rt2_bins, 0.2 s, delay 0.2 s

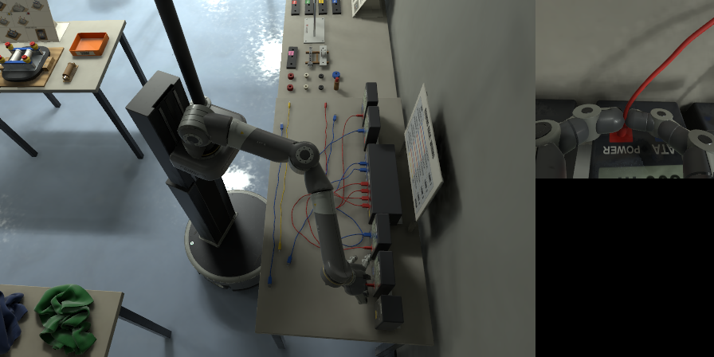R 786 -138 43, 39 27 -88, -44 90 7, 0, tips 0 -13 157, 30 109 168, 0 10 159, -30 109 170. Base. Camera 731 -588 1507, -30 42 -86, 89 45 -8

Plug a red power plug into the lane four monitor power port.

0 128 128 128 128 128 128 254 128 128 128 128 124 129 128 128 128 128 127 128 128 128 128
